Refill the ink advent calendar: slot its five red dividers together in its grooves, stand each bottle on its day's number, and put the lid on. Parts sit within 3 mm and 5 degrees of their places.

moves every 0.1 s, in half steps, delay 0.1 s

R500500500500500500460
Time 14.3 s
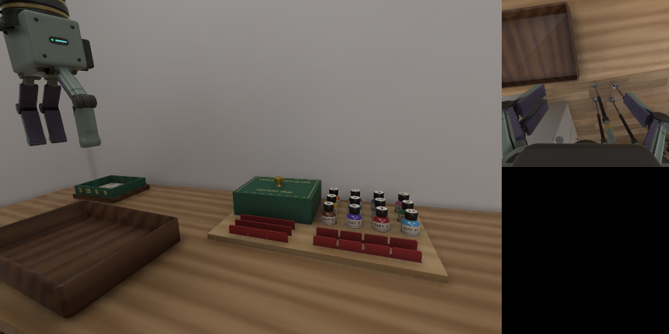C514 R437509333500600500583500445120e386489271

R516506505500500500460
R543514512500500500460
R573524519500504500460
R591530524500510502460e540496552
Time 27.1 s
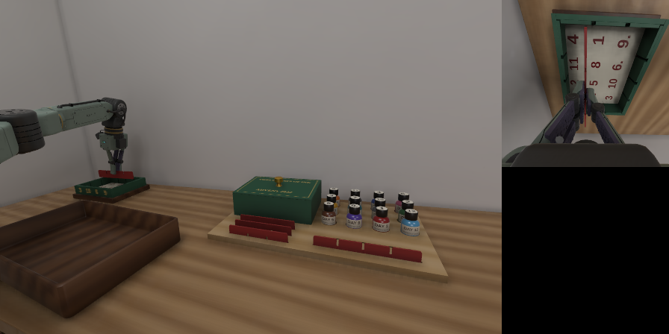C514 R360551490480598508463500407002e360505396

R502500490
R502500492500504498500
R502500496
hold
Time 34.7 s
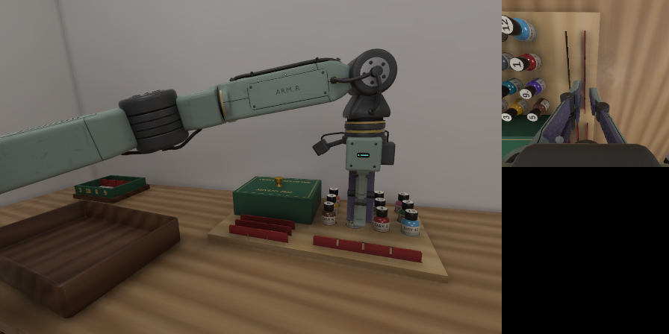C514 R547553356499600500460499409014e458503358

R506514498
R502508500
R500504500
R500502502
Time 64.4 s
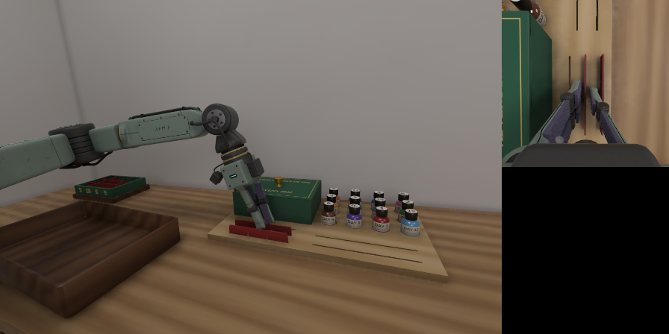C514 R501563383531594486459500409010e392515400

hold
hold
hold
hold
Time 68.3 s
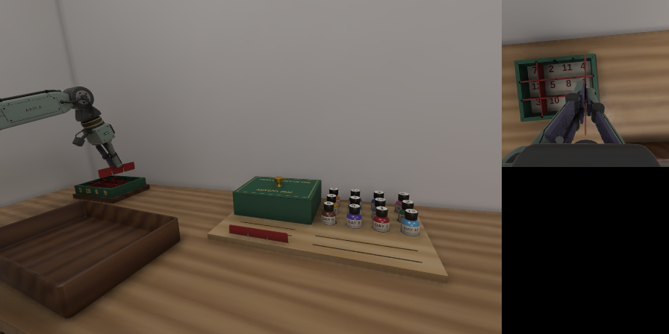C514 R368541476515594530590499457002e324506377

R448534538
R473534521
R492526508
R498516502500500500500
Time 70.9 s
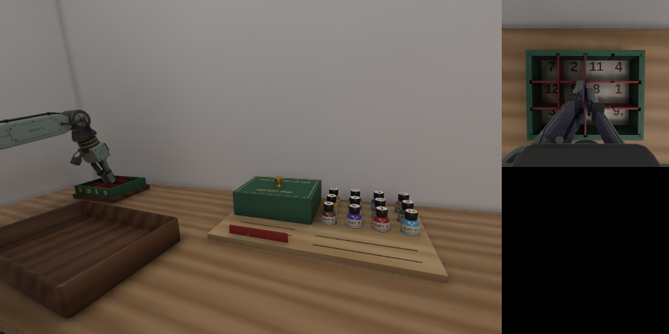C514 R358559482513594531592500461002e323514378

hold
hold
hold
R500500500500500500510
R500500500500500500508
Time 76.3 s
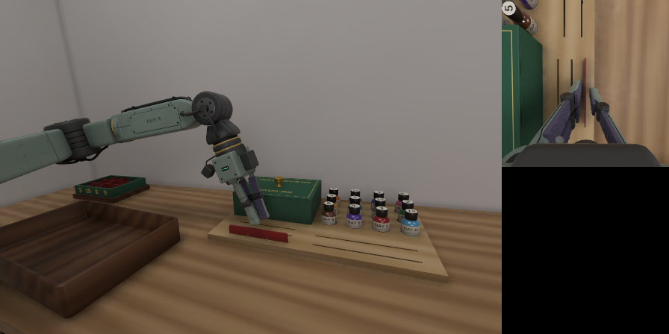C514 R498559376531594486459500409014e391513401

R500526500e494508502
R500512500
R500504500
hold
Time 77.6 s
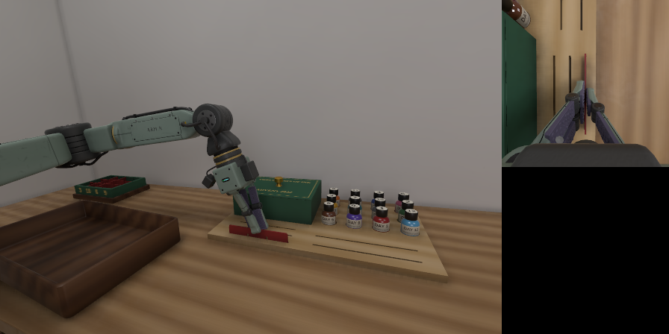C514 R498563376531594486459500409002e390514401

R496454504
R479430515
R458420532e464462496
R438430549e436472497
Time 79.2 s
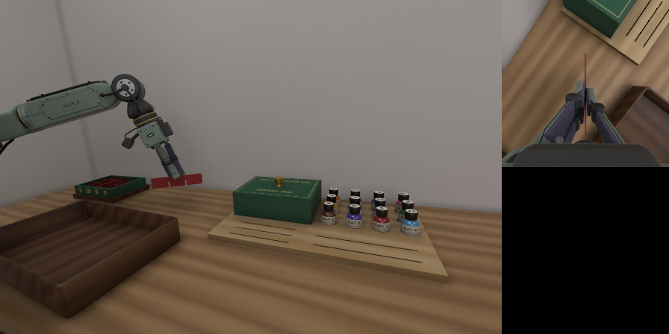C514 R438541424534594508525499403002e336507386

R409500572500460502500e457496470
R406500574502460502500e457494468
R406500574502460500500e463494470
R406500574500460500500e469498475
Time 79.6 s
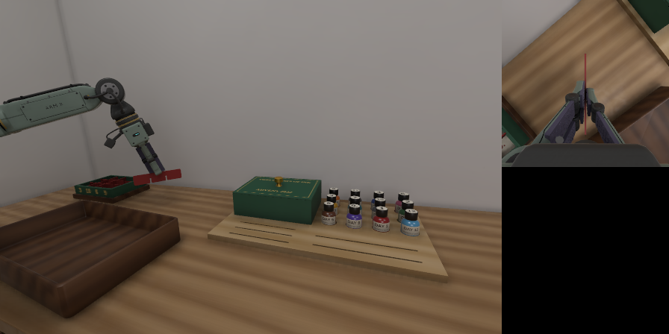C514 R419541439530594517551500414002e328507380

R406500574500460500500e477494479
R406500574500460502500e483492483
R404500574502460502500e485494485
R406498574502462502500e490494490
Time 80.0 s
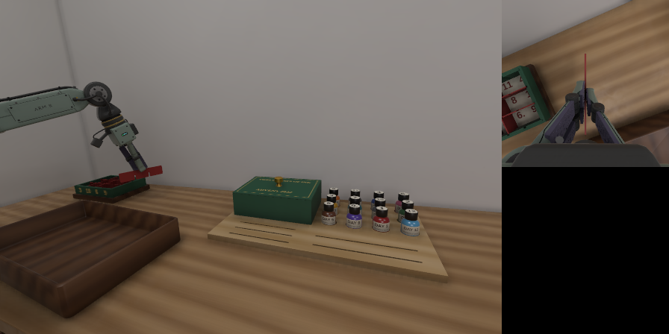C514 R399541454524594524573500432002e324506377

R409500572502460500500e494496494
R404500574500460500500e500494498
R409504570500462500500e504494502
R415514566502474502500e508504508
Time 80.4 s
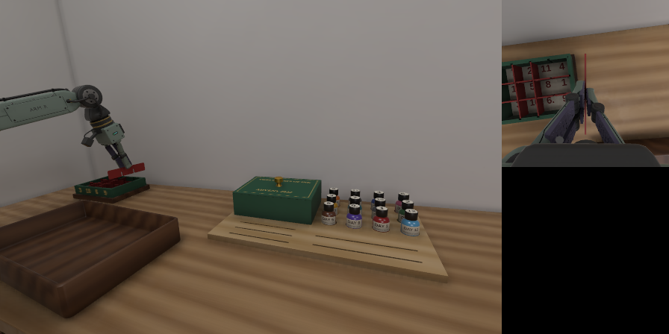C514 R380541469516594529589499454002e323505376

R425526559502484502500e508514510
R450534540e502518504
R477532521
R494524508
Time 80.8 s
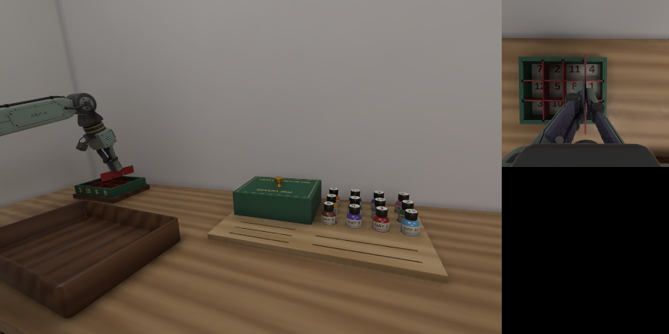C514 R369547478514594531592500461002e324508378

R500518502
R502510500
R502506500
hold
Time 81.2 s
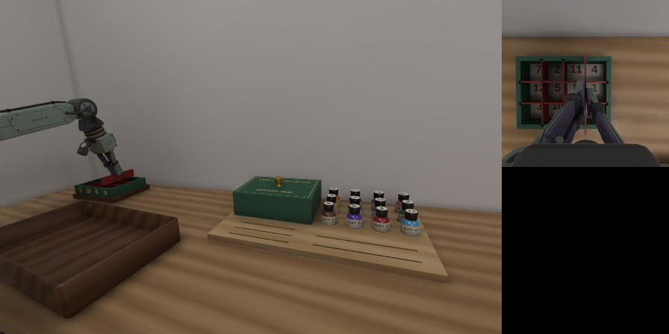C514 R369550478513594531592500460002e324510378

hold
R500500500
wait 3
R500504500
R498508500
R498510500
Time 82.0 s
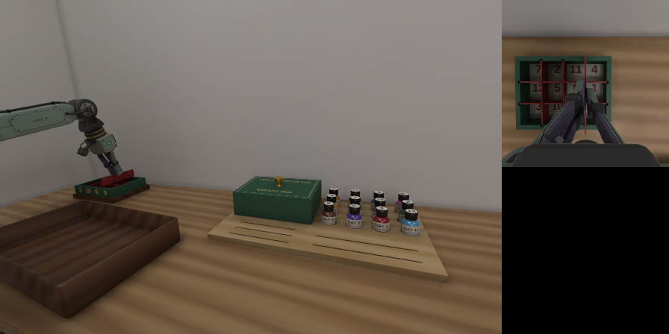C514 R369550478513594531592500460002e324510378

R500510500
R502512500
R500514500
R500516500
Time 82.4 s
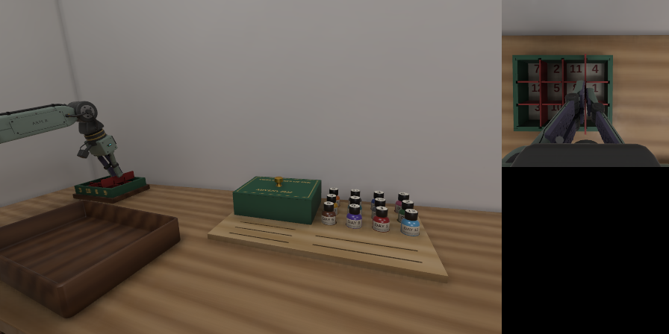C514 R368552478513594532592500460002e323511377

R502518502
R502512500
R500512500
R500514502
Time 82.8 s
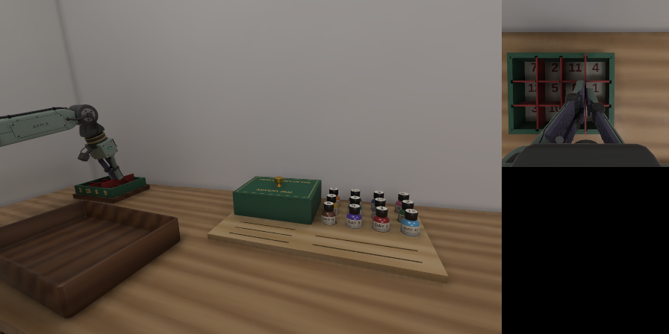C514 R369555478514594531592500460002e323513378

R500512502
R500514502
R500518502
R502514500
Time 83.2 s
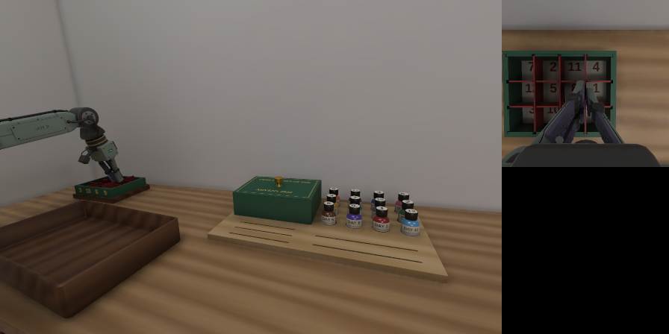C514 R368558478513594531592500460002e323514378

hold
hold
R500500502
hold
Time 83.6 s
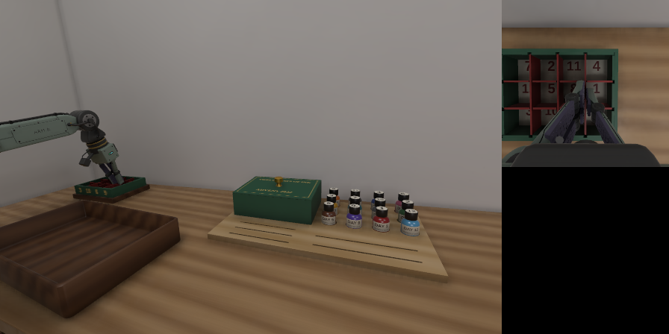C514 R369559478513594531592500460002e323515378

R500500502500500500510
R500500502502500500508
hold
hold
hold
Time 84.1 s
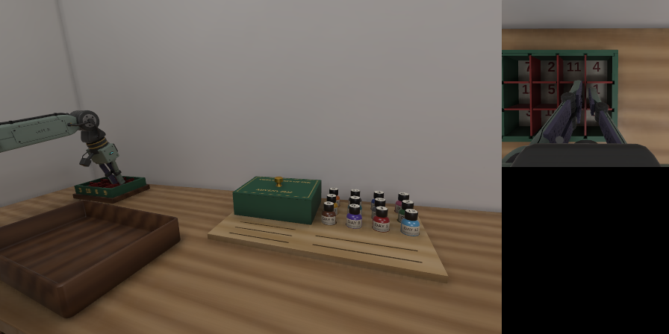C514 R369559478513594532592500460014e323515377

hold
R502474498500500500518e502480500
R508446496e508466504
R537436484e510464504
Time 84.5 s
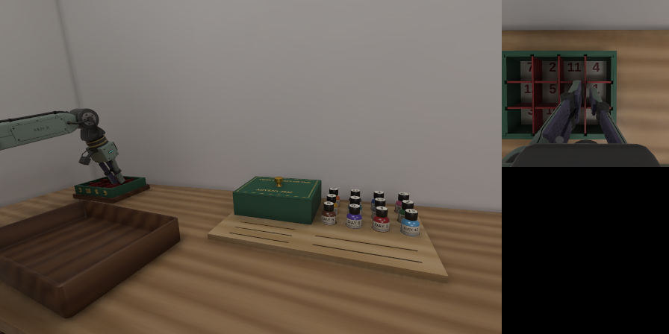C514 R369554478513594532592500460019e323512378

R571448471e514468507
R598468461e516472509
R606486457e519482513
R606498455500498500500e521488515
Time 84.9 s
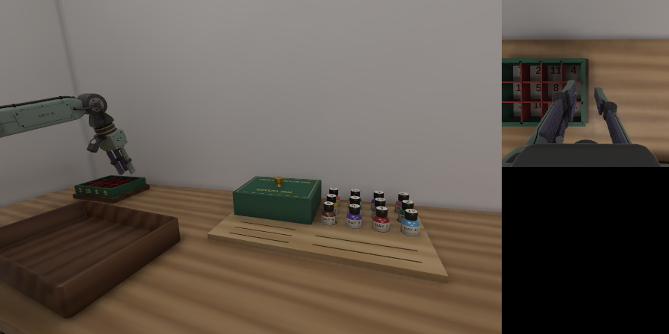C514 R386546471513594532592501461032e326506379

R608500455e527490519
R606500457500498498500e531488521
R606500457e537486524
R606500455500498498500e543486526
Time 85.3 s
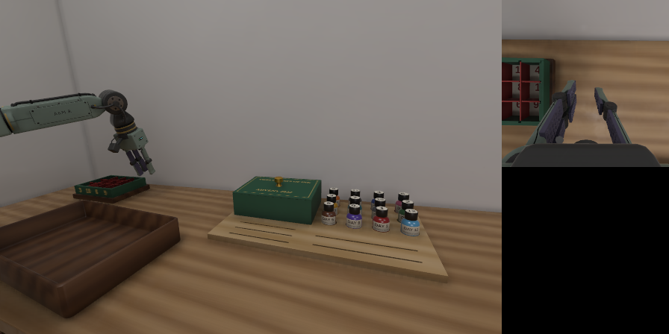C514 R409546461513594533592500462032e333504383

R608500455e549488528
R608500455e555488531
R608500455500498500500e561488531
R606500455e565486529
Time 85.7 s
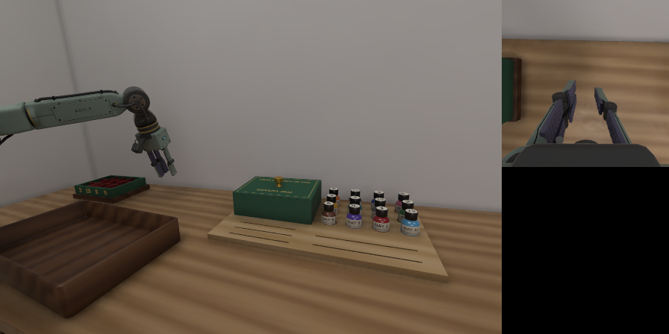C514 R431546452513593533593500463032e344501389

R604500457e569488527
R590500464e561488521
R569500471500500498500
R539500484
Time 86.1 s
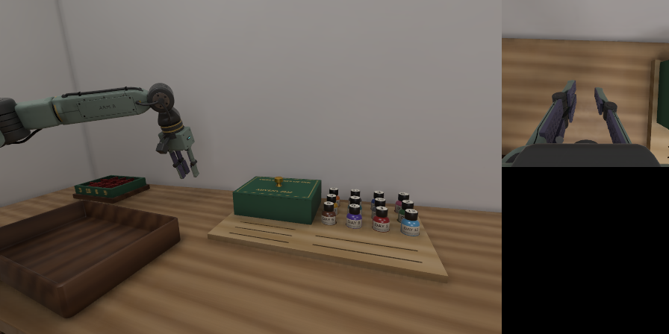C514 R449546444513593533593500464032e357498394

hold
hold
hold
B500500499
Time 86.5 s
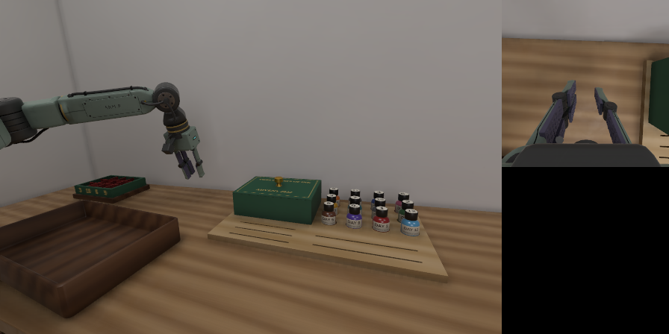C514 R451546443513593533593500464032e358499394

B500500490
B500500476
B500500466
B500500470
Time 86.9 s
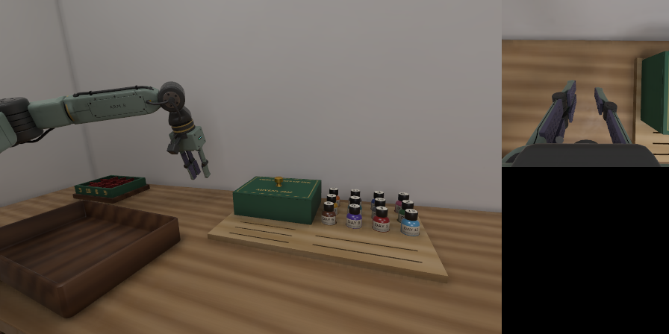C514 R461546438515593532591500458032e365499395

B500500485
hold
hold
hold
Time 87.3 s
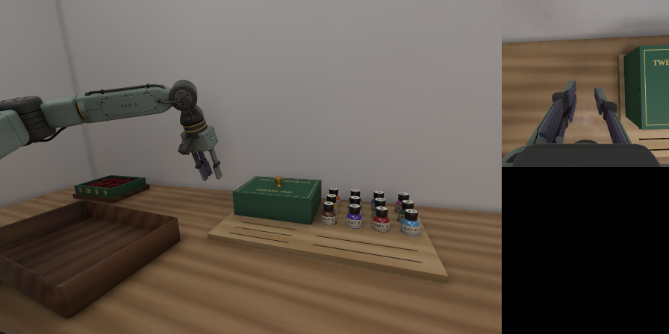C514 R466546436516593532590500456032e369499395

hold
R512476495
R529456489
R561452475
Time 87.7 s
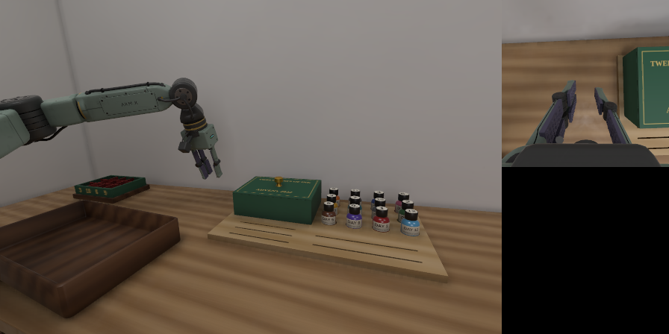C514 R468542435516593532590500456032e371497395

R586470464e580476504
R604484455e596478502
R604496457502498500500e598486499
R606498457e600494495
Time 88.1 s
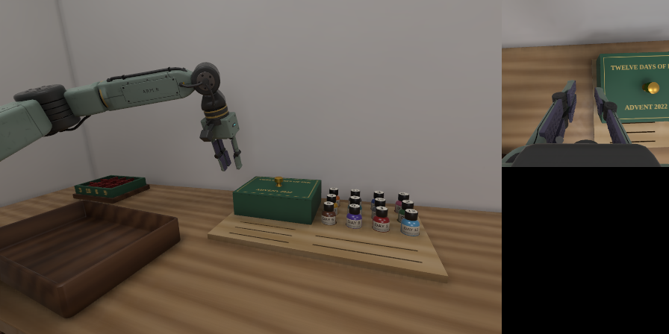C514 R488538427515593532590500457032e390493395

R608500455e603496489
R606500455500498498500e601500485
R606500455502498498500e603502479
R606500455e603504471
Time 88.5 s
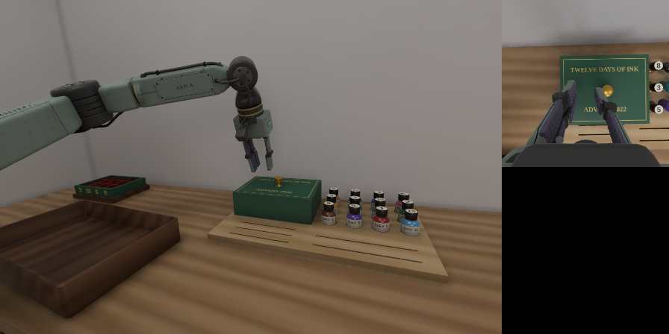C514 R510538417515593533591500458032e411493392

R606500455502498498500e604506463
R608500455e608508455
R606502457e605510447
R604510457502500498500e605518441
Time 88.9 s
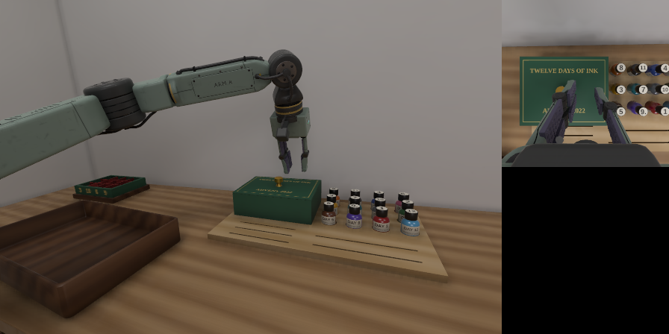C514 R532538408515593533591500459032e434494382

R598520461e597524436
R574534469e572524451
R545542484
R518534495
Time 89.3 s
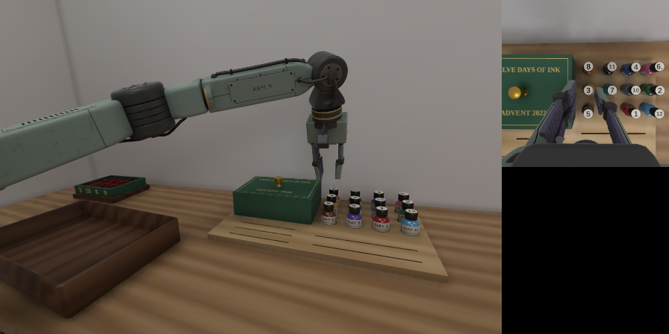C514 R548544401515593534591500459032e449499372

R506520498
hold
R500504502500500500500
hold
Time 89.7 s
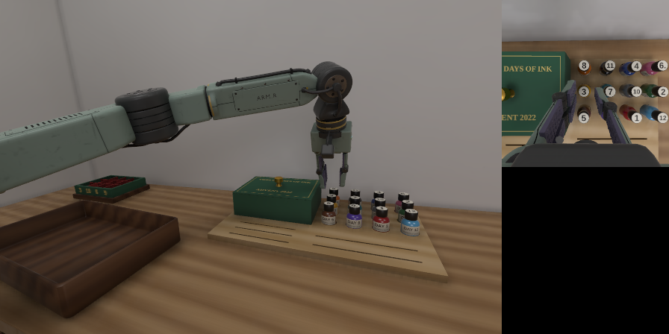C514 R548546401515593534591500459032e450501372

hold
R498522500
R496542502
R498552502
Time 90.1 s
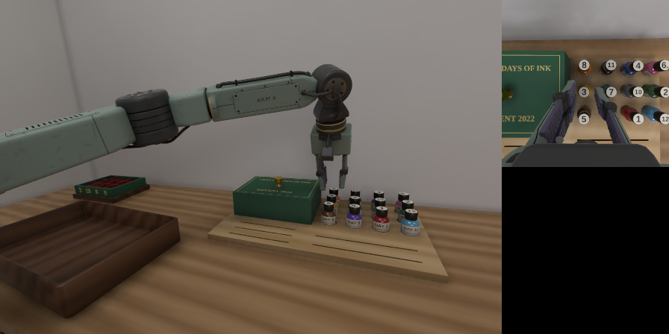C514 R548551401515593534591500459032e449503373

R500542500
R500528500
R498516502
R498508500
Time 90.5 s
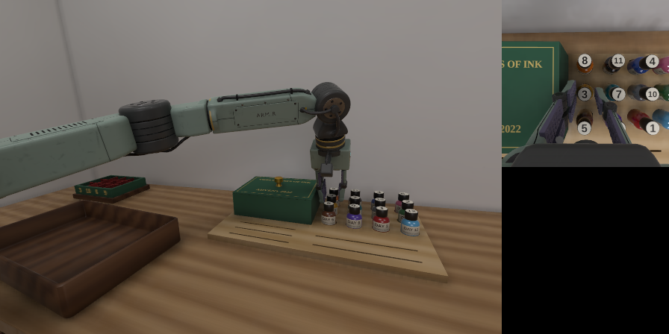C514 R548557401515593534591500459032e449506374

hold
hold
R500500500500500500481
hold
hold
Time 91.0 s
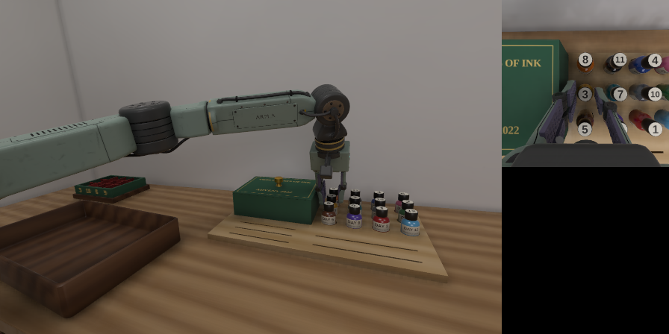C514 R548557401515593534591500459030e448506374

hold
hold
hold
hold
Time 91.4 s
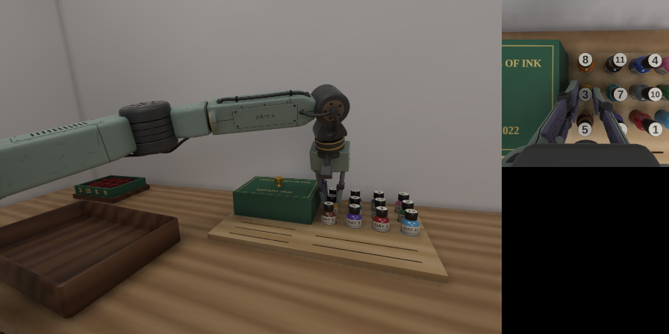C514 R548557401515593534591500459022e449506374

hold
R500478500e504482494
R500452500
R496416502
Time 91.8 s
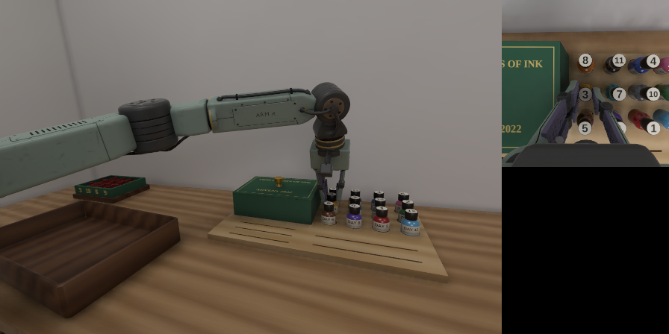C514 R548553401515593534591500459022e449503374

R488398503
R467392512
R445406519e455446520
R416438532e420454546
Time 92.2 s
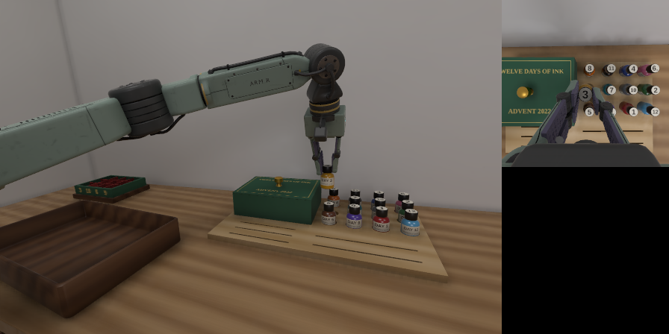C514 R542533403516593534591500459022e444494374

R398472537e395472561
R388496541e389486563
R386500543e385488553
R388502541e390492543
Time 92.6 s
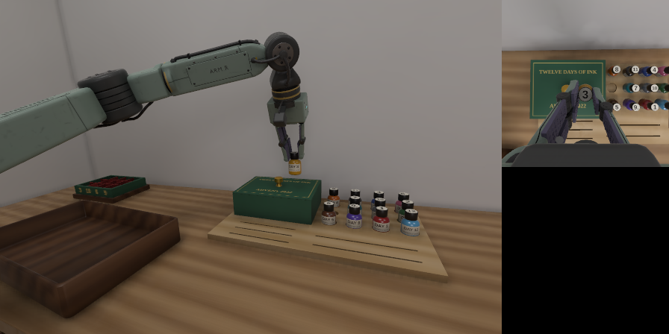C514 R520529412516592535591500459022e421489387

R388502541e390496535
R386502541498498502500e392510531
R386502541e397530529
R386502541e395528521
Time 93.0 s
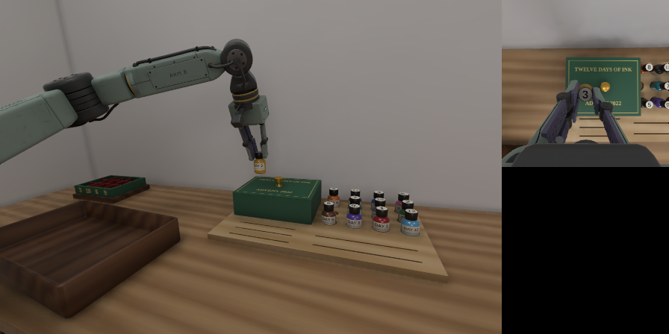C514 R497529420516593534591500459022e399491393

R384502543e393516511
R386502541e396510501
R388502541e398510495
R388502541e398512489
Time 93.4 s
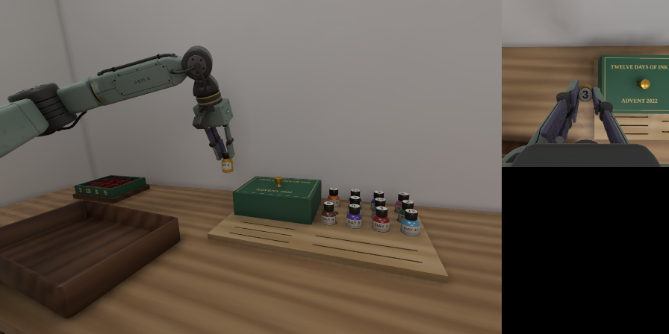C514 R473529429515593534591500460022e377494394

R388500541e405514486
R386500541e407518482
R384500541e409518476
R386500541e415518472
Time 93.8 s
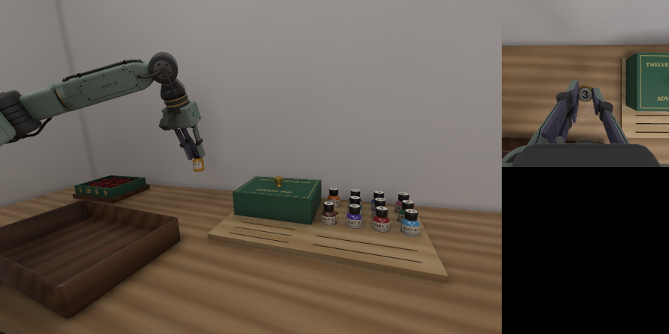C514 R450529437515593534591500460022e357497391

R388502541e421520470
R388500541e425516466
R386500541e430516465
R388500541e438518465
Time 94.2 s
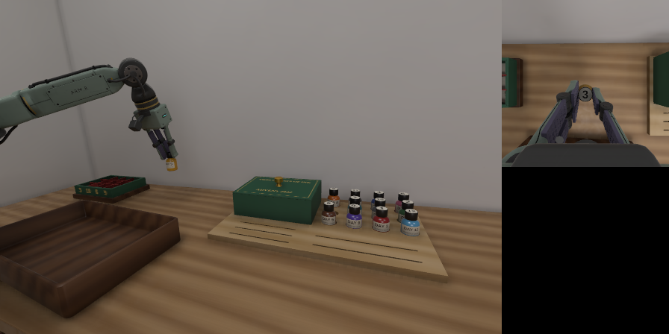C514 R427529445515593534591500460022e342501384

R388500541e444516465
R388500541500498500500e448518466
R388498541e453518468
R386500541e459512468
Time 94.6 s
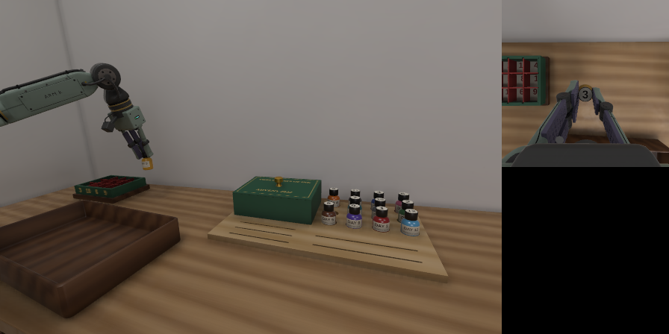C514 R403529454515593534592499460022e331505377

R388500541
R386500541
R386500541e477510481
R386500541e479506479
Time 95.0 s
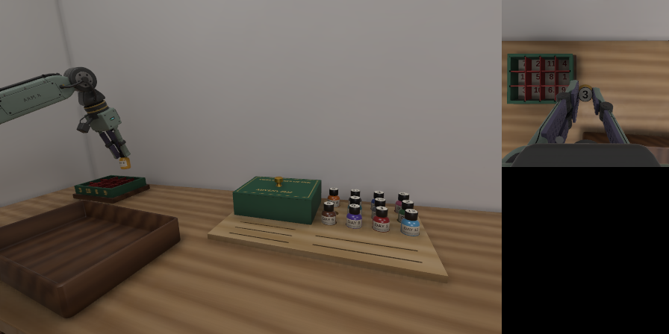C514 R380529462515593534592499460022e325507372

R388500541e485502483
R386504541e490502490
R388506541e496502496
R390512539502498502500e500504500
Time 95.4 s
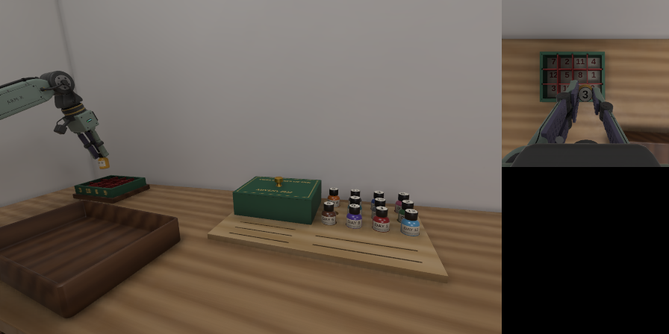C514 R357530471516593534592499460022e323508370

R396516537e504504504
R417524530
R443528523
R469526515
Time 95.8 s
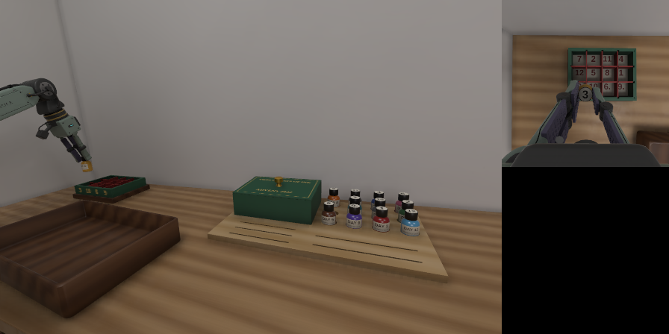C514 R339535477515593534592500461022e324509372

R488518505
R498508500
hold
hold
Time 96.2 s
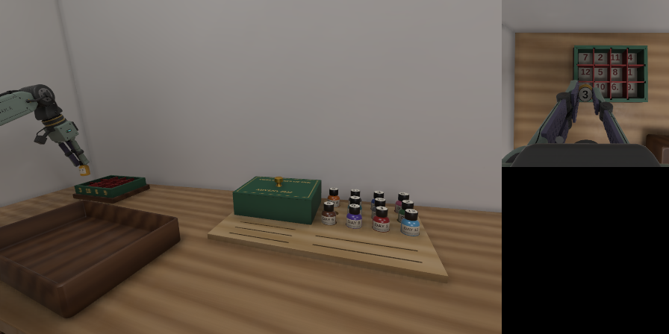C514 R337537478515593535592500461022e323511372

R500522500
R500548502
R500568502e488538491
R502570500e488536491
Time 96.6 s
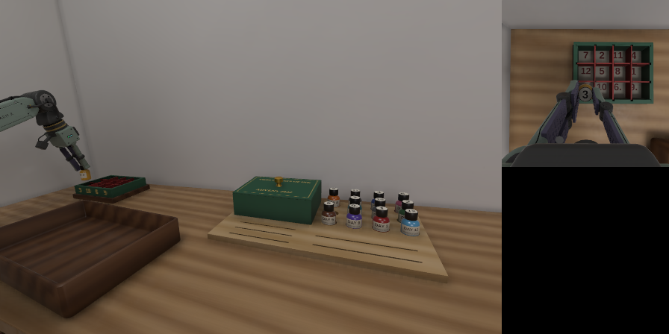C514 R337545478514593534592500461022e322516371

R502554498e490528492
R500536500e494516494
R500516500e498508500
R500508500500500500510
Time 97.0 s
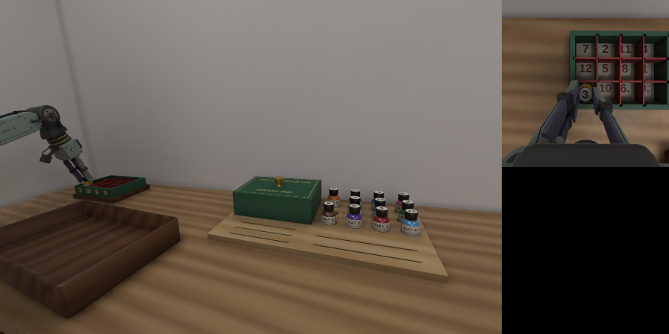C514 R337554478515593535592500461022e321520370

hold
hold
R500500500
hold
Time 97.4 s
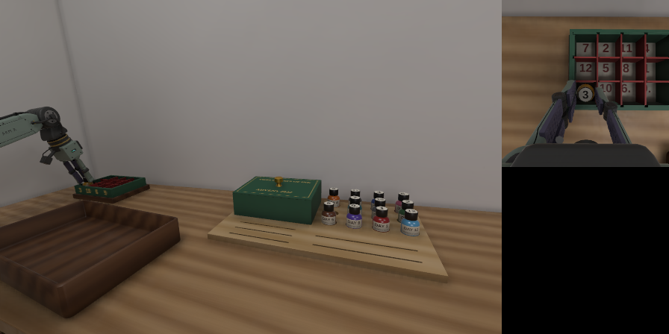C514 R337554478515593535592500461032e321520370

hold
R500472500
R508448496
R543446482
R580468466e489488485
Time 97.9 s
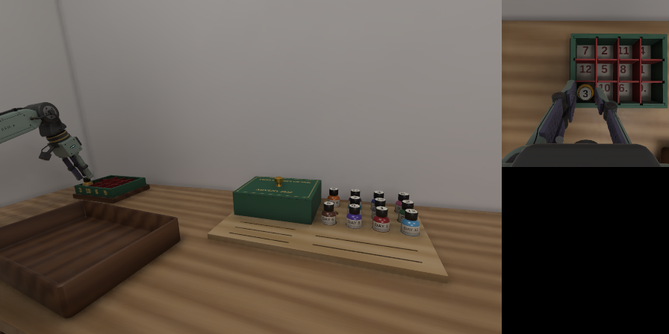C514 R339547478515593535592500461032e321517370

R602486457e487492485
R606496455498502500500e494498494
R610502453496502500500
R610502453496500500500e506498506
